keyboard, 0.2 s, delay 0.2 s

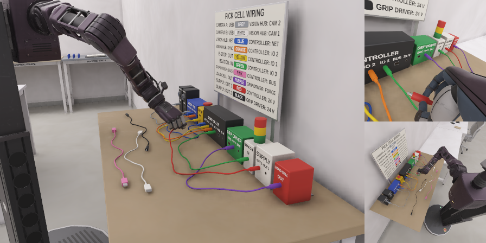R -15 347 1018, 30 91 27, 66 0 -75, 2, tips 14 28 90, 15 47 91, 6 38 53, -8 36 47, -18 35 43. Base. Camera 417, -1 30 95, 100 2 0

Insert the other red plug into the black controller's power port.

> d16 f6 s14 e7 x2 thumb 1 3 -2 index 0 -3 -1
